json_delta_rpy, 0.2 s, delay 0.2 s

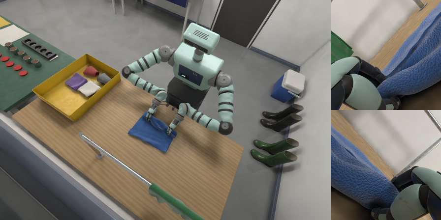R 484 -101 822, 45 0 -89, 89 -1 45, 14, tips 13 26 104, 18 53 106, 3 53 105. L 492 79 821, 37 0 -93, -93 1 -37, 12, tips 13 -27 103, 17 -51 105, 4 -53 104. Base. Camera 928 199 1832, -49 -20 -85, -53 84 10

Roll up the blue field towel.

{"right": {"position": {"x": 3.2, "y": -0.5, "z": 5.2}, "rotation": {"roll": 0.1, "pitch": 2.9, "yaw": 0.0}, "grip": 0.09, "thumb": {"thumb_x": -0.4, "thumb_y": 5.1, "thumb_z": -0.8}, "index": {"index_x": 0.0, "index_y": -4.1, "index_z": -0.6}}, "left": {"position": {"x": 0.5, "y": 0.0, "z": 5.6}, "rotation": {"roll": 0.2, "pitch": 1.0, "yaw": 0.0}, "grip": 0.00, "thumb": {"thumb_x": 0.0, "thumb_y": -1.4, "thumb_z": 0.0}, "index": {"index_x": 0.2, "index_y": 1.2, "index_z": 0.2}}}
